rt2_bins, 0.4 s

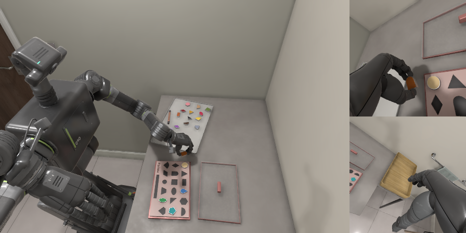R 313 -341 498, 0 0 -100, 100 0 0, 96, tips 15 -12 123, 21 106 124, 4 106 125, -13 107 122, -28 104 102. L 461 160 65, 0 1 -100, -85 -52 -1, 26, tips 14 -24 125, 24 -66 126, 6 -66 126, -10 -41 57, -22 -41 52. Base. Camera 590 -538 1019, -17 70 -70, 98 19 -4

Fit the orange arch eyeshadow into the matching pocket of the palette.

0 128 128 128 128 128 128 0 128 128 128 128 128 128 128 128 128 128 128 128 128 128 128 111 75 124 128 128 75 225 128 128 128 128 128 128 128 128 128 128 126 126 128 128 128 128 128 128
